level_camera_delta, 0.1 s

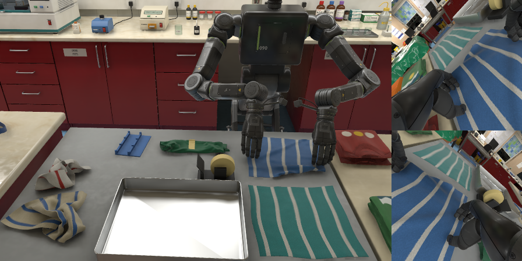R 224 704 1047, 0 100 1, -16 1 -99, 47, tips 16 16 125, 21 78 125, 4 78 125, -12 78 122, -28 81 109. L 436 704 1002, 0 100 -2, 27 1 96, 46, tips 15 -16 124, 21 -77 125, 4 -77 125, -12 -78 121, -28 -80 110. Base. Camera 1520, 0 51 86, 100 0 0

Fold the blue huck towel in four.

R499503497500500500499t500501500i500500500m500500500r500500500l500500500 L501504501501500500501t500499500i501499500m500498501r500499500l500500500 B500500500
